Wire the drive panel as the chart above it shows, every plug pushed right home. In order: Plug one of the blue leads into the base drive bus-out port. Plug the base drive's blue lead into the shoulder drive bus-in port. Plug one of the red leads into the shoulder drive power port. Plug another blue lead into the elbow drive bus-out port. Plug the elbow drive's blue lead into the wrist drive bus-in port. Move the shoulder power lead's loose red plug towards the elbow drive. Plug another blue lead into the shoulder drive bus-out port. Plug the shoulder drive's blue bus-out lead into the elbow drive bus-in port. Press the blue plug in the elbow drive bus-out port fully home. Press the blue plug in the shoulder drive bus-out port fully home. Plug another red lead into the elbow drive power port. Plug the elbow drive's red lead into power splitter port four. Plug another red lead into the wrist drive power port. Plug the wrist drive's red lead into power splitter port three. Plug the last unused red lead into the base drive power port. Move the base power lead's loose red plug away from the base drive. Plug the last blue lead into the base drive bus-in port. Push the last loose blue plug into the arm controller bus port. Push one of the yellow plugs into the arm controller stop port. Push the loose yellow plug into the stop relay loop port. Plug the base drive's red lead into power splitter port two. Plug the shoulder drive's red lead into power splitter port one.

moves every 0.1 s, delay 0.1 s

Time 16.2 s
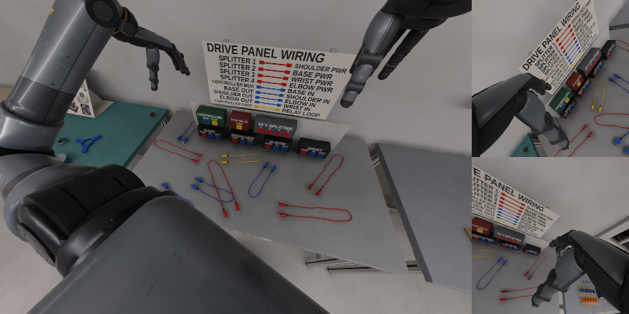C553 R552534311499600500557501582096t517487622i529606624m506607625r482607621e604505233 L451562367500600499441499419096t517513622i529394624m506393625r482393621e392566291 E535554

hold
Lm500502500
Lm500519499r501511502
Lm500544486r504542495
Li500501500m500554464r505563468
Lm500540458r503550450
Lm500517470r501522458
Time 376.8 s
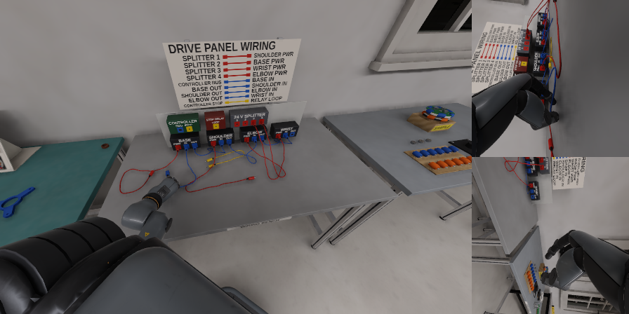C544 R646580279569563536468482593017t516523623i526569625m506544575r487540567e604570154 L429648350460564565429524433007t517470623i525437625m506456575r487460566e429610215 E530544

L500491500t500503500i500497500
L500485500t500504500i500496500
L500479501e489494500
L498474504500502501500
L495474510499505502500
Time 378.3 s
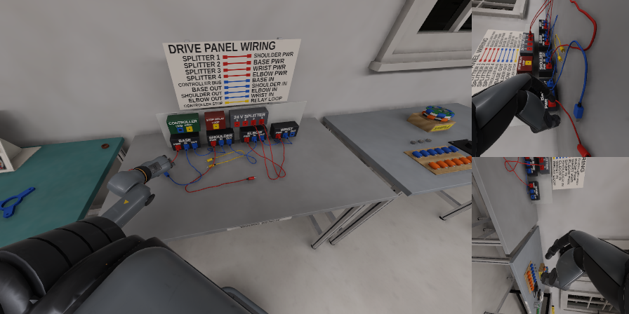C544 R646580279569563536468482593017t516523623i526569625m506544575r487540567e604570154 L419636369467563571418518446016t517476623i525431625m506456575r487460566e399598237 E530544

hold
L497509498501489498500t500499500i500501500
L495518496502479497500t500496499i500503499m500500499
L497524496501476496500t500499500i500501500m500501500
L499524497501479497500t500496500i500502500m500500499e570539499
L500522498501487498500t501492499i500506499m500500497r500500497
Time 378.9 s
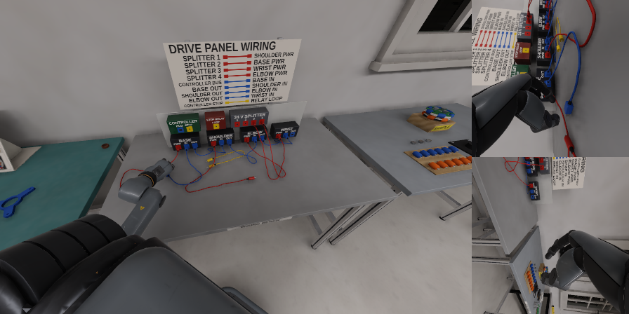C544 R646580279569563536468482593017t516523623i526569625m506544575r487540567e604570154 L418642368454563563433522429013t517474623i525433624m506456575r487460566e421615233 E530544

L500517499t500500501i500500501m500500501r500500501
L499509500t500498501i500502501m500500501r500500501
Lt500498501i500502501
Lt501497501i500506500
Lt501496500i500506500
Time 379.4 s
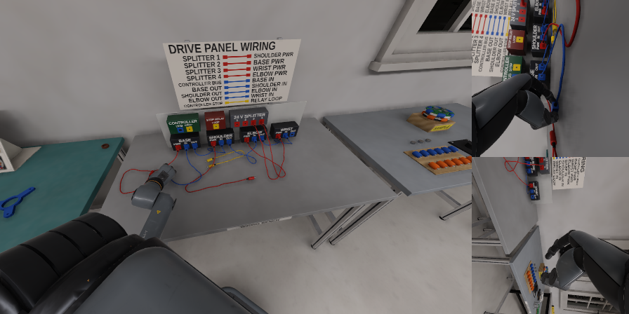C544 R646580279569563536468482593017t516523623i526569625m506544575r487540567e604570155 L418648368449563558442524422005t516468623i525436625m506456575r487460567e433621234 E530544

Lt501499499i500502499
L499502500t502494498i500506498r500500499
Lt502489497i499510496m500500497r500500497
Lt503487496i499513495
Lm500500497r500500497
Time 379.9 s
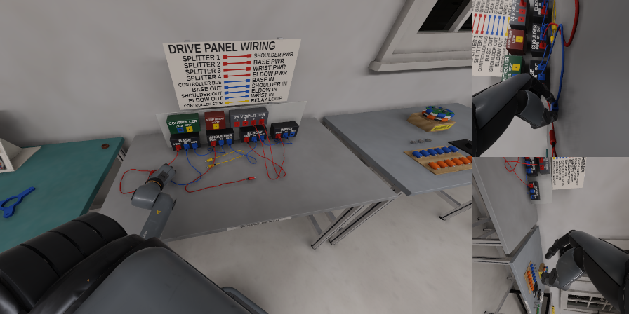C544 R646580279569563536468482593017t516523623i526569625m506544575r487540567e604570154 L418649367449563558442524422002t515466623i525439625m506456574r487460565e433621233 E530544

Lt503488496i499513495m500500497r500500497
Lm500500497r500500497
L500501500499500500500m500500497r500500497
hold
Lm500500497r500499497
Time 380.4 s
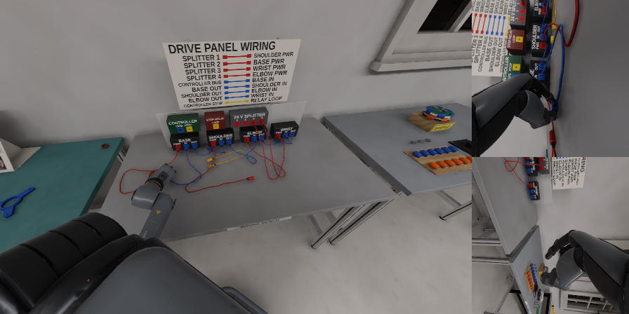C544 R646580279569563536468482593017t516523623i526569625m506544575r487540567e604570154 L418649367449564558442524422001t515465623i525439625m506456569r487460561e433621234 E530544

Lt504486495i499516494m500500497
L500499500t504480493i498521491m500500497
L500495500m500499498r500499499
L501484501500501500500t505483494i499518493m500499498e484494500
L502471503501503500500t506489497i499512496r500499499e466486501
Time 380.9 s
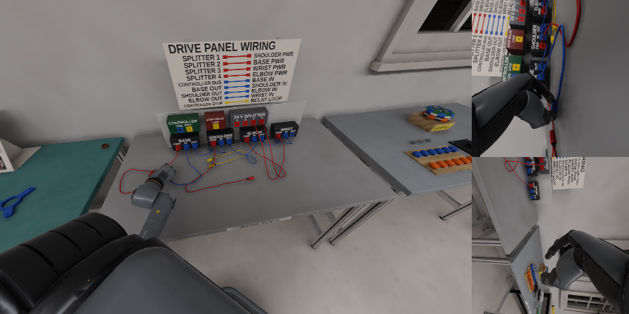C544 R646580279569563536468482593017t516523623i526569625m506544575r487540567e604570154 L418648367449564557442524422000t514464623i525440624m506456564r487459557e432620233 E530544

L506461508501509499500t506492498i499509497r500499499e444473507
L513456514501516498500
L520457521501522498500t504490497i499511496
L524461527501526498500t503487496i499513495
L526466531500526498500t503485495i499515494
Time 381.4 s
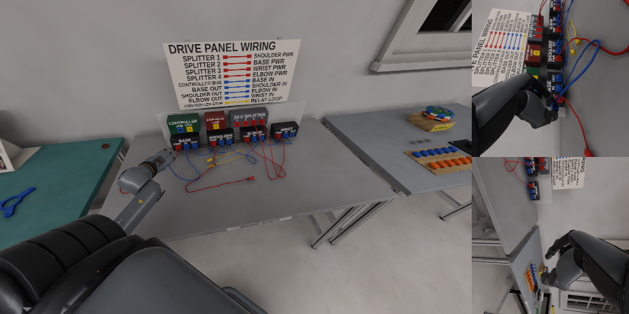C544 R646580279569563536468482593017t516523623i526569625m506544575r487540567e604570154 L423628374463563568428526436002t516466623i525440625m506455563r486457556e404605240 E530544

L524470534500524498500t503481494i498518493
L517477537500520498500t504479493i498520492
L510483538500514498500t505479492i498521491
L503489534500508498500
L499495527t507480492
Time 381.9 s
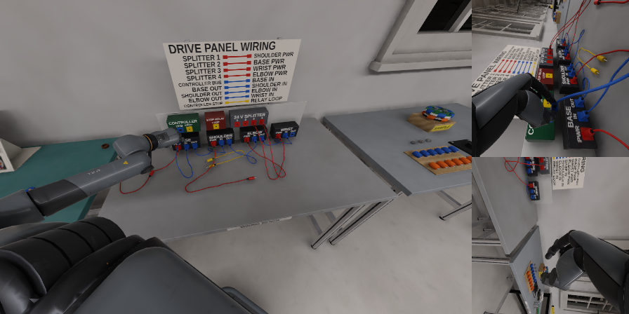C544 R646580279569563536468482593017t516523623i526569625m506544575r487540567e604570154 L433614392493564577410528468000t514464623i525440625m506455563r486457556e384567268 E530544

L498498515t507482494i499519492
Lt506489496i499513495
Lt506491497i499511496
Lt505491498i499510497
Li499509497
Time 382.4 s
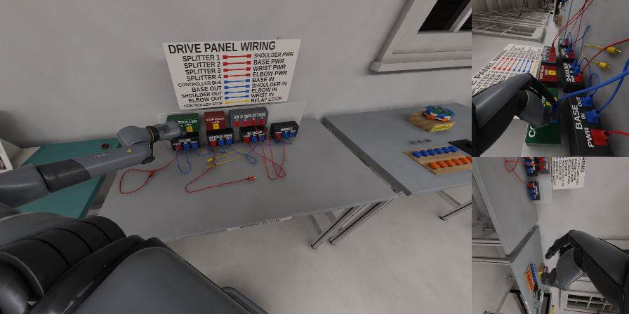C544 R646580279569563536468482593017t516523623i526569625m506544575r487540567e604570154 L433612400495564577409529470002t515466623i525440625m506455563r486457556e385561277 E530544

hold
hold
hold
hold
L498499504500499503500
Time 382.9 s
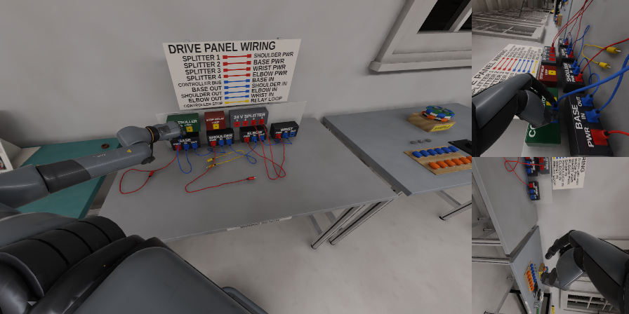C544 R646580279569563536468482593017t516523623i526569625m506544575r487540567e604570154 L433612400495564577409529470003t516466624i525440625m506455563r486457556e385561276 E530544

L497498507500499505500
hold
L500499501
hold
hold
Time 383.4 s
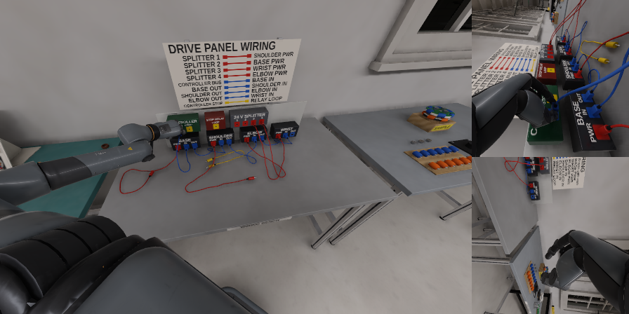C544 R646580279569563536468482593017t516523623i526569625m506544575r487540567e604570154 L432612401492564577408525469003t516466624i525440625m506455563r486457556e385561278 E530544

hold
hold
hold
L501501500
hold
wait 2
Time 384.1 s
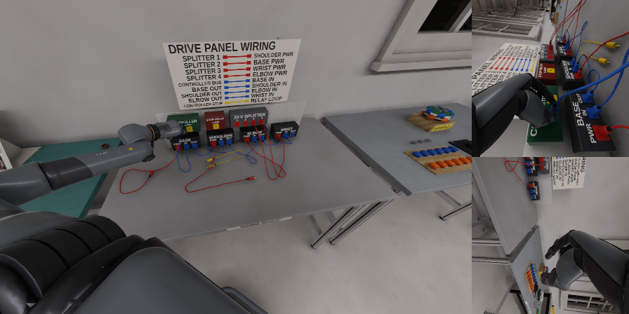C544 R646580279569563536468482593017t516523623i526569625m506544575r487540567e604570154 L432612401492564577408525469003t516466624i525440625m506455563r486457556e385561278 E530544

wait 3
L499499501499500502500
L499499503
L499500506499500501500
L499500508
Lt502489497
